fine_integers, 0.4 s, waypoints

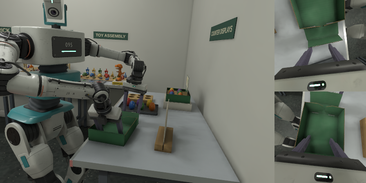R 436 -59 798, -7 50 -86, 99 15 0, 86. L 426 179 832, -10 0 -99, -99 -11 10, 74. Base. Camera 847 -767 1200, -37 90 -24, 92 39 5
43616,-5933,79794,-17601,-20486,-4793,8560,42612,17893,83209,22885,-20451,-1121,7366,0,0,0

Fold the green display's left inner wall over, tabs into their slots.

43252,-5844,78608,-17595,-20552,-4703,8577,43085,16312,80574,22514,-19569,-2003,7372,-3,12,4
